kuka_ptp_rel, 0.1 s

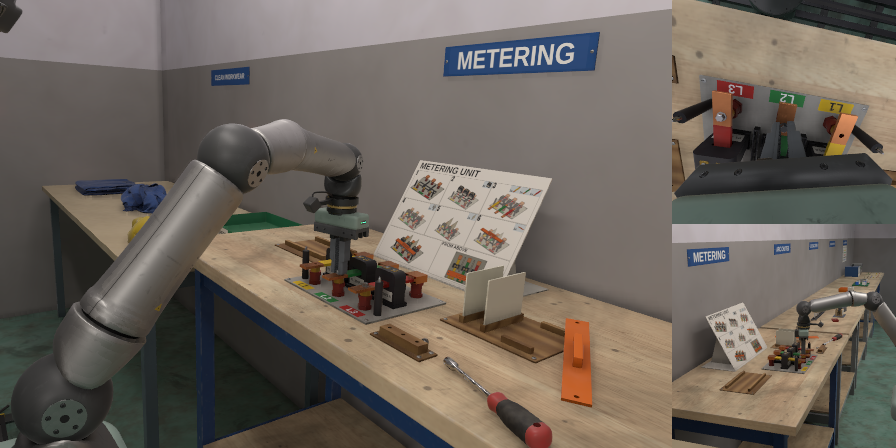R joints 8 33 39 74 -20 80 14, 593 157 66, 0 0 -100, -27 96 0, 9. Torso joints 362. Base. Camera -48 -696 385, 58 79 -21, 81 -58 4

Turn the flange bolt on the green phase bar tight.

PTP_REL {A1 -1.66, A2 -0.51, A3 -2.80, A4 -0.11, A5 1.50, A6 -0.20, A7 10.82}
GRIP(0.0)
